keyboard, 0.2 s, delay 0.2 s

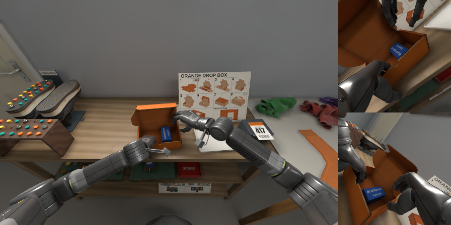R 45 494 426, -37 87 34, -65 -50 58, 39, tips 15 20 124, 21 74 125, 4 74 125, -12 75 122, -28 77 109. L -84 591 343, 3 100 5, -7 5 -100, 50, tips 15 -16 124, 21 -77 125, 4 -84 126, -12 -78 122, -28 -80 109. Base. Head 0 42. Camera 1408, 0 69 73, 100 0 0

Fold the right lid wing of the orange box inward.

R> d22 w2 q3 L> x2 middle 0 3 -1
